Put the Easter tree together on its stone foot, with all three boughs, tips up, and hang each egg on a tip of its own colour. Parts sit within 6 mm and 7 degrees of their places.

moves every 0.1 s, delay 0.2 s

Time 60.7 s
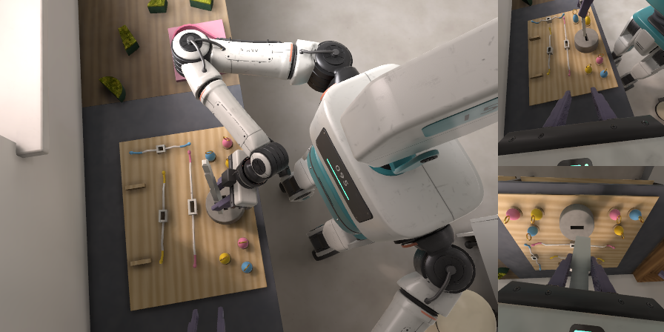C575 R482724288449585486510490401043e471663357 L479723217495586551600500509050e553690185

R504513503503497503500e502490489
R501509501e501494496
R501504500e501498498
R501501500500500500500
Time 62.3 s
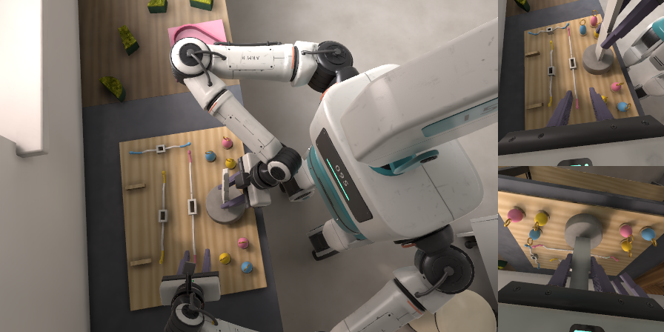C575 R485734290446584489517498401043e472662352 L468737258496586551600500509043e540698201

R498510498 L487518547
R500512500 L488519543
R500510500 L491517532
R500507500500500500500 L494514521
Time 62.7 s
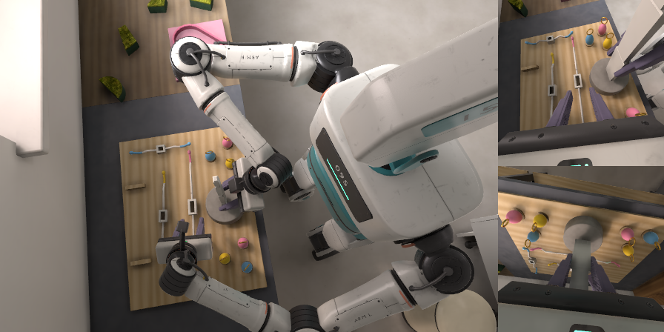C575 R484739289450586491517500401043e471664352 L462746279496586551600499509043e533700214

R500504500 L497509511
L499504505
hold
hold
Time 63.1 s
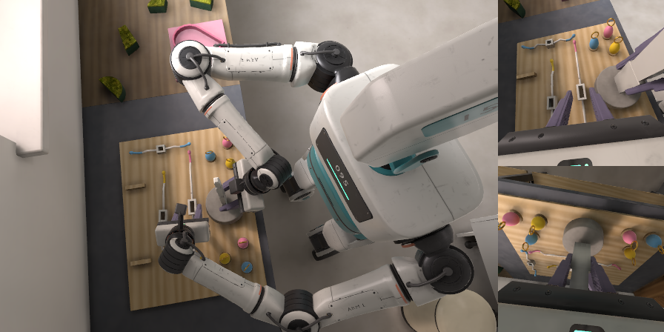C575 R484741289450586491517500401043e471665352 L460750285495586551600500509043e531701219

hold
R500501500500500500517
hold
hold
